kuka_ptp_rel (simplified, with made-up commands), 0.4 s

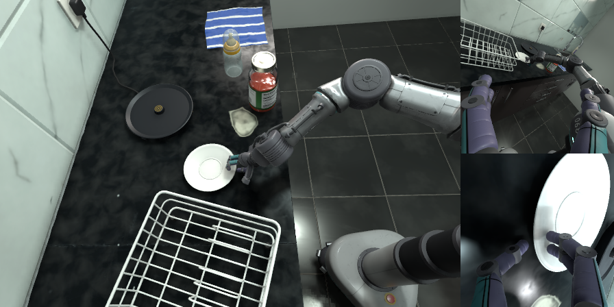R joints 101 76 54 75 -117 -46 67, 366 -529 18, 38 -45 -81, 52 -62 59, 17, tips 0 -14 96, 8 14 97, -8 14 97. L joints 130 66 71 111 -6 -45 53, 309 93 331, 11 -98 -18, -89 -18 42, 83, tips 0 50 96, 8 -49 97, -8 -49 97. Torso joints 424. Camera 524 -253 673, -24 -43 -87, -79 61 -8

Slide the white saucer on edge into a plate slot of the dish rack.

R: PTP_REL {A1 -1.57, A2 -3.90, A3 -0.01, A4 -6.13, A5 4.46, A6 1.88, A7 -3.03}
R: GRIP(19.4)
R: SET_thumb({thumb_x 0.0, thumb_y -1.4, thumb_z 0.1})
